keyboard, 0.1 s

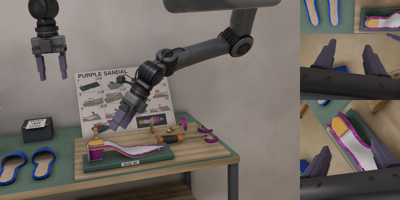R -131 362 1066, -58 81 -8, 27 28 92, 82. L -316 169 1023, 0 100 1, 100 0 4, 56. Base. Camera 504, -2 25 97, 100 7 0

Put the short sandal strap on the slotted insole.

R> d17 f4 w4 k5 e9 l2
